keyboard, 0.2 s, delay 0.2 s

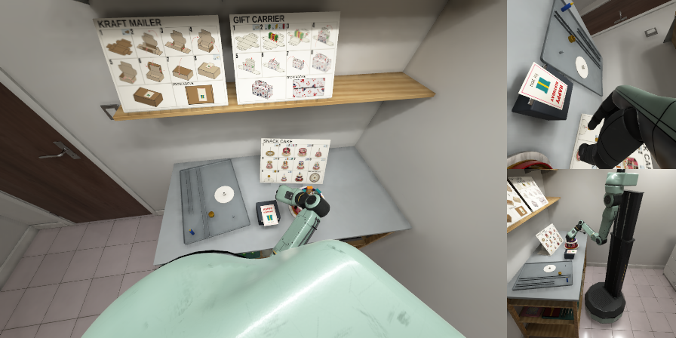R 172 785 432, 23 83 51, -92 2 39, 16, tips 20 31 148, 20 81 150, 8 52 89, -13 48 79. Base. Head -43 52. Camera 1761, 0 79 62, 100 0 0

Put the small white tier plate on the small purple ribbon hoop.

> a39 f10 w12 k3 e7 j2 z3
